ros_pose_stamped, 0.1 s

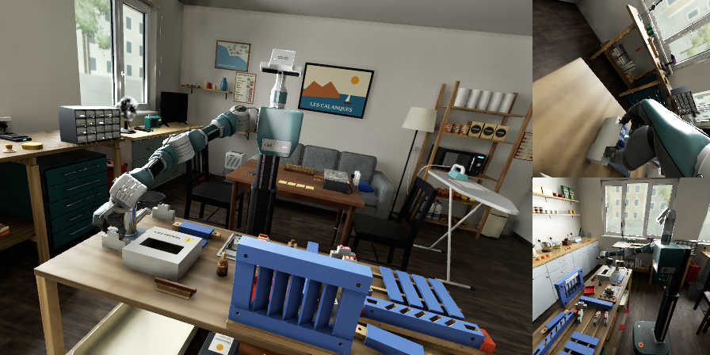R 551 -489 61, -33 8 -94, -24 -97 0, 25, tips 15 18 124, 16 73 125, 6 43 70, -10 40 62, -21 40 56. Base. Camera 1298 -55 546, -96 4 -29, -1 99 14
pose: {position: {x: 0.5508, y: -0.4894, z: 0.0614}, orientation: {x: -0.978, y: 0.118, z: 0.170, w: 0.022}}
gripper: {position: 0.0248}
thumb: {thumb_x: 0.0151, thumb_y: 0.0184, thumb_z: 0.1242}
index: {index_x: 0.0158, index_y: 0.0730, index_z: 0.1251}
middle: {middle_x: 0.0062, middle_y: 0.0433, middle_z: 0.0700}
ring: {ring_x: -0.0098, ring_y: 0.0401, ring_z: 0.0619}
little: {little_x: -0.0209, little_y: 0.0397, little_z: 0.0560}
base: {forward: 0.0000, left: 0.0000, turn_left: 0.000}

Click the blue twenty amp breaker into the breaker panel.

pose: {position: {x: 0.5509, y: -0.4894, z: 0.0613}, orientation: {x: -0.978, y: 0.118, z: 0.170, w: 0.022}}
gripper: {position: 0.0098}
thumb: {thumb_x: 0.0163, thumb_y: 0.0362, thumb_z: 0.1211}
index: {index_x: 0.0175, index_y: 0.0562, index_z: 0.1212}
middle: {middle_x: 0.0061, middle_y: 0.0433, middle_z: 0.0670}
ring: {ring_x: -0.0098, ring_y: 0.0401, ring_z: 0.0589}
little: {little_x: -0.0209, little_y: 0.0397, little_z: 0.0540}
